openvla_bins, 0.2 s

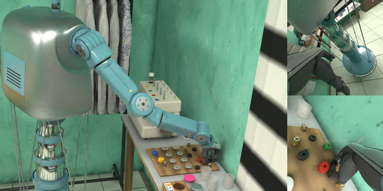R 293 299 1853, -6 92 39, 76 -22 62, 7, tips 18 30 106, 18 62 107, 6 43 71. L -517 34 2172, -13 88 45, -61 -43 67, 96, tips 15 12 123, 21 -106 124, 4 -106 125. Base. Camera 1752, 6 -92 -40

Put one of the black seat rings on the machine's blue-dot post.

128 128 128 128 128 128 0 129 129 127 128 127 127 128 128 126 128 128 128 128 128 128 255 128 128 128 128 128 128 128 128 128 128 128 128
